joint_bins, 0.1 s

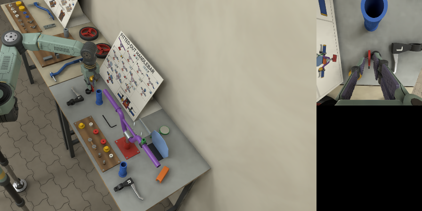R joints -67 101 85 109 78 92 45, 683 92 57, 0 1 -100, -100 -4 0, 23. Torso joints 598. Base. Camera 250 -908 1263, 44 45 -78, 82 -56 14

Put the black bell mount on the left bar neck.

128 127 129 128 129 127 128 49 128 128 128 128
